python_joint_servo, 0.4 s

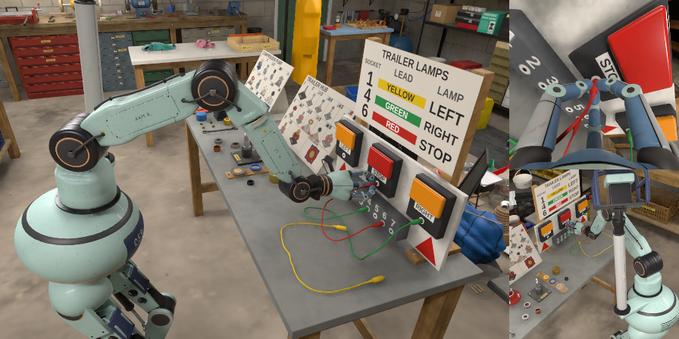R joints -1 54 90 -25 -52 72, 757 98 959, 92 35 -18, 39 -78 49, 6, tips 0 -11 146, 10 6 145, -9 6 146. Torso joints 288. Base. Camera 430 -835 1545, -2 87 -50, 100 2 1
arm.servo_j([-0.020, 0.935, 1.567, -0.432, -0.906, 1.263])
arm.gripper.move(0.006)
arm.move_thumb(0.000, -0.011, 0.146)
arm.move_index(0.010, 0.006, 0.145)
arm.move_middle(-0.009, 0.006, 0.146)
torso.move(0.288)
base.move(0.000, 0.000, 0.000)

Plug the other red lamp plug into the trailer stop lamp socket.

arm.servo_j([-0.022, 0.944, 1.547, -0.431, -0.899, 1.265])
arm.gripper.move(0.017)
arm.move_thumb(0.000, 0.011, 0.131)
arm.move_index(-0.017, -0.010, 0.123)
arm.move_middle(0.017, -0.010, 0.125)
